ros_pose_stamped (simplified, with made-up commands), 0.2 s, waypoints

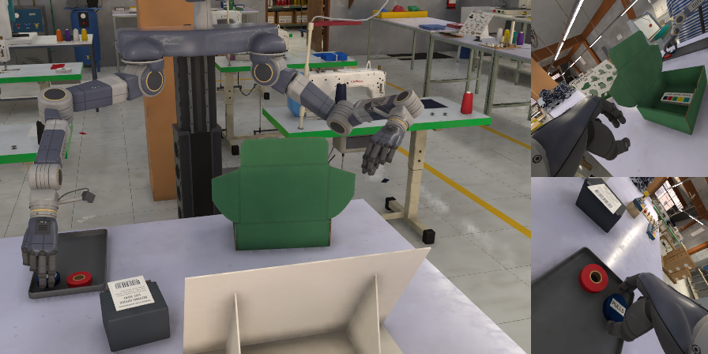R 602 -549 21, -1 -13 -99, 100 -9 0, 48, tips 15 16 125, 24 79 125, 6 79 125, -10 40 62, -21 39 55. L 601 314 175, 11 -35 -93, -61 72 -34, 25, tips 15 -26 125, 24 -67 125, 7 -67 125, -10 -40 66, -22 -39 60. Base. Camera 1885 -482 732, -87 33 -36, 35 94 0
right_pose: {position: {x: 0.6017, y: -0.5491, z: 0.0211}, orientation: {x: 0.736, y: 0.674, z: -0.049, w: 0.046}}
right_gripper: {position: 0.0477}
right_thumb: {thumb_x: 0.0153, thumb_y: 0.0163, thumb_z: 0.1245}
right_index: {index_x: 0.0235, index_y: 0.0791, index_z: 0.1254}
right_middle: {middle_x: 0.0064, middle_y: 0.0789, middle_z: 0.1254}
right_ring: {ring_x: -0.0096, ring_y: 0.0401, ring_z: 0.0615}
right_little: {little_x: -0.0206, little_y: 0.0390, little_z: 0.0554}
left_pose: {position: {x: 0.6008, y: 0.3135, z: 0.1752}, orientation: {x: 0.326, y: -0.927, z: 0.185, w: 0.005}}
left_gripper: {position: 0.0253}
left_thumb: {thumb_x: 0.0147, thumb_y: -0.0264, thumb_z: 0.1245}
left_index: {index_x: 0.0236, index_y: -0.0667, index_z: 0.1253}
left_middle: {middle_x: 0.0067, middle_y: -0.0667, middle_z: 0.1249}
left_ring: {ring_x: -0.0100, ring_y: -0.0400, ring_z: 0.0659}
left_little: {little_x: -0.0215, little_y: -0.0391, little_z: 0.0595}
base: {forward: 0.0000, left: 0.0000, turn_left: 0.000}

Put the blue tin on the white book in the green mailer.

right_pose: {position: {x: 0.6017, y: -0.5491, z: 0.0511}, orientation: {x: 0.736, y: 0.673, z: -0.049, w: 0.046}}
right_gripper: {position: 0.0332}
right_thumb: {thumb_x: 0.0161, thumb_y: 0.0309, thumb_z: 0.1225}
right_index: {index_x: 0.0227, index_y: 0.0708, index_z: 0.1245}
right_middle: {middle_x: 0.0064, middle_y: 0.0717, middle_z: 0.1242}
right_ring: {ring_x: -0.0096, ring_y: 0.0401, ring_z: 0.0585}
right_little: {little_x: -0.0198, little_y: 0.0388, little_z: 0.0541}
left_pose: {position: {x: 0.6011, y: 0.3137, z: 0.1746}, orientation: {x: 0.322, y: -0.929, z: 0.183, w: 0.004}}
left_gripper: {position: 0.0243}
left_index: {index_x: 0.0229, index_y: -0.0660, index_z: 0.1253}
left_ring: {ring_x: -0.0103, ring_y: -0.0405, ring_z: 0.0657}
left_little: {little_x: -0.0212, little_y: -0.0384, little_z: 0.0589}
base: {forward: 0.0007, left: -0.0003, turn_left: -0.001}
